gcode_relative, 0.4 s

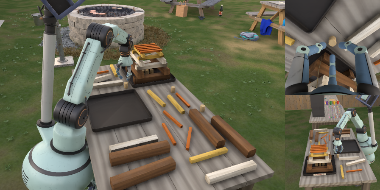R 440 315 84, 0 0 -100, 1 100 0, 39, tips 0 -28 146, 24 14 146, -24 14 146. Base. Camera -246 -858 763, 49 70 -52, 82 -57 2

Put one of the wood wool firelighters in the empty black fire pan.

G91 G1 X-0.6 Y0.0 Z-40.4 A0.0 B0.0 C-0.5 S39.1
M100 (base) 0.4 0.2 0.0
